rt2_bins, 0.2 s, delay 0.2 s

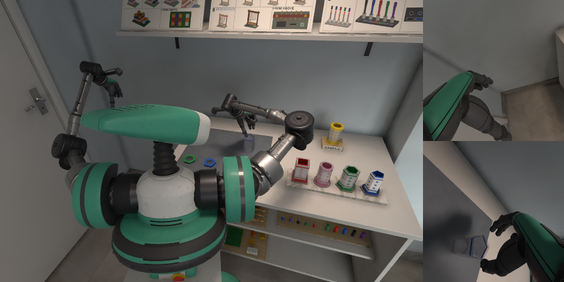R 588 -313 125, -20 -33 -92, 88 -48 -2, 57, tips 15 11 124, 24 84 126, 6 83 125, -10 40 66, -21 39 60. L 669 328 287, 0 0 -100, -100 0 0, 96, tips 15 12 123, 21 -106 124, 4 -106 125, -13 -107 122, -28 -104 102. Base. Camera -386 -146 784, 81 2 -59, -1 -100 -5

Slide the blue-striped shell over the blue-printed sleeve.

0 127 127 129 149 116 132 102 128 128 128 128 128 128 128 128 128 128 128 128 128 128 128 128 128 128 128 128 128 0 128 128 128 128 128 128 128 128 128 128 128 128 128 128 128 128 128 128
